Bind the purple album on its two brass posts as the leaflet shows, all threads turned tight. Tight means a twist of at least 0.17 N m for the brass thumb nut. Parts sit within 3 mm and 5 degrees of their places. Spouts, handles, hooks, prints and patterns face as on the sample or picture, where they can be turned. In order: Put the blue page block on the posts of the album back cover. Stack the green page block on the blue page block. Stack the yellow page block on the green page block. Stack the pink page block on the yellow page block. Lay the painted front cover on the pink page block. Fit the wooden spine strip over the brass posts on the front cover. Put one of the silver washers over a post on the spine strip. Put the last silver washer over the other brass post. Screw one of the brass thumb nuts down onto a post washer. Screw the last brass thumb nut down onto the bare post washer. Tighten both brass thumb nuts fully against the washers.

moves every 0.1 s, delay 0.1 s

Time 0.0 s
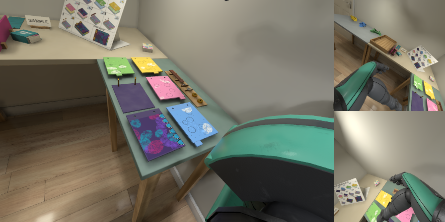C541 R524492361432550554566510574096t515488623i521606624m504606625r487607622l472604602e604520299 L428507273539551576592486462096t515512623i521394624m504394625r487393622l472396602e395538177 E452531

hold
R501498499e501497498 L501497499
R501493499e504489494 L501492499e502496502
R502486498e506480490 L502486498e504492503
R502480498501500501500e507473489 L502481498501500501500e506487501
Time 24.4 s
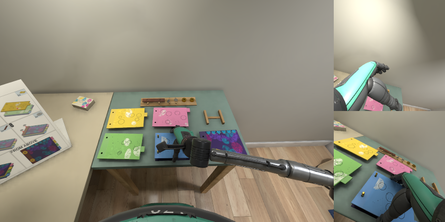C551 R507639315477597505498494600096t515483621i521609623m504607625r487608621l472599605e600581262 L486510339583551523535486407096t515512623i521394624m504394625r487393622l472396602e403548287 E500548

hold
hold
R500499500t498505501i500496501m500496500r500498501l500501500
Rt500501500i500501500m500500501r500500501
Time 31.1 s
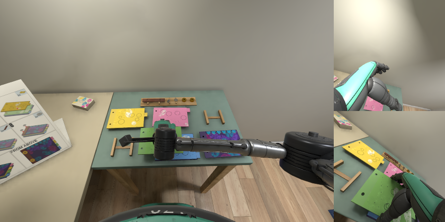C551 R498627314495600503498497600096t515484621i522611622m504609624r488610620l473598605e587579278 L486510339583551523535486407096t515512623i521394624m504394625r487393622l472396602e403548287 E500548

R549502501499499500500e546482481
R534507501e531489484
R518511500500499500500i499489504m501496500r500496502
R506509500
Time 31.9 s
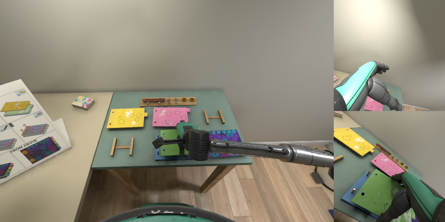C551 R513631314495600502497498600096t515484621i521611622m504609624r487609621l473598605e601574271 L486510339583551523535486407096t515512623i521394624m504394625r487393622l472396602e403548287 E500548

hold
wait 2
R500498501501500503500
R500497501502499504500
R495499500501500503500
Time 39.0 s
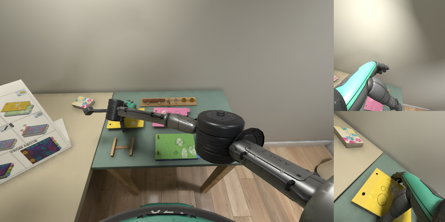C551 R450639349495600502495498600096t515481620i521611621m504613622r487612619l473601604e528570287 L486510339583551523535486407096t515512623i521394624m504394625r487393622l472396602e403548287 E500548

Rt500499500i500502500m500495503r500495503l500495502
Ri500501499m500495503r500495502l500495502
Ri500501499m500495502r501500500l499495502
Rm500494501r500501499l499494502
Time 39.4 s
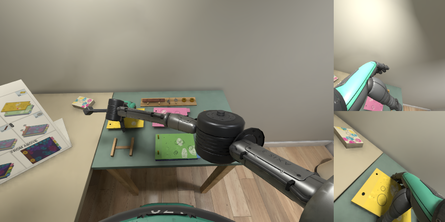C551 R450639349495600502495498600096t515480619i521612621m504607625r487608621l473591608e528569287 L486510339583551523535486407096t515512623i521394624m504394625r487393622l472396602e403548287 E500548

Rt500504501i500499500m500499500r500499500l499501499
Rt499510503i500496502m500499500l499513494
Rt499515505i500493503m500497501
Rt499516504i500493503m500494501
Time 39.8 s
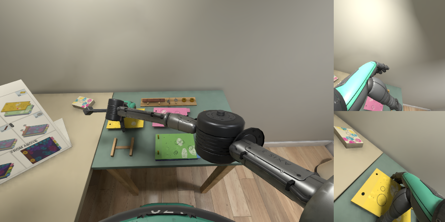C551 R450639349496600502495498600096t516483621i521611621m504608625r487609620l473597606e528569287 L486510339583551523535486407096t515512623i521394624m504394625r487393622l472396602e403548287 E500548

Ri500492502m501492501r500497501
Rl499503499
Rt498512503i500491503m501491501r501495501
hold
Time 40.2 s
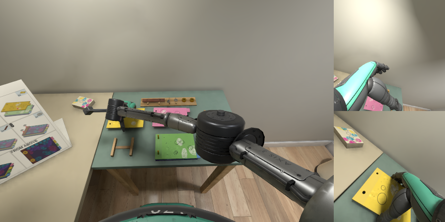C551 R450639349495600502495498600096t516486622i521612621m504609625r487610620l473601604e528569287 L486510339583551523535486407096t515512623i521394624m504394625r487393622l472396602e403548287 E500548

hold
R500499500r500497501
R500495500
R500487500
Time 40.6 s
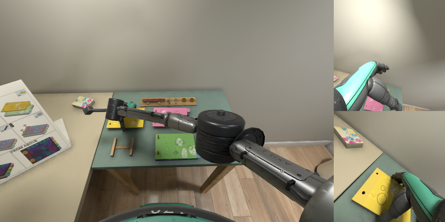C551 R450638349495600502496498600096t516484621i521611621m504608625r487610620l472602604e529569287 L486510339583551523535486407096t515512623i521394624m504394625r487393622l472396602e403548287 E500548

R501479499
R506472496t497512503
R514470492e527493514
R528479485e541498514
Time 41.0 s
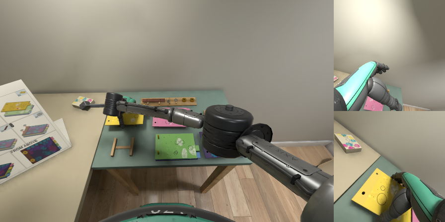C551 R452628348495600502496498600096t515484621i521611621m504608625r487610620l472602604e536567291 L486510339583551523535486407096t515512623i521394624m504394625r487393622l472396602e403548287 E500548

R541492478e552504509
R548499474499501500500e556508503
R549500473e555506499
R549501472e553505495
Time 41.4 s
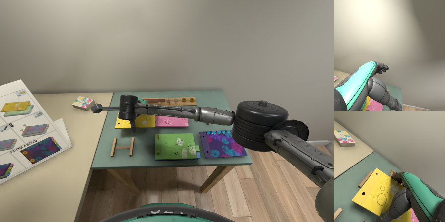C551 R470626338495600503497497600096t515484621i521610621m504608625r487610620l472602603e557569293 L486510339583551523535486407096t515512623i521394624m504394625r487393622l472396602e403548287 E500548

R549502473t499512503r501496501e552503492
R549502473e550501489
R549502473e549499486
R549500473e548496483
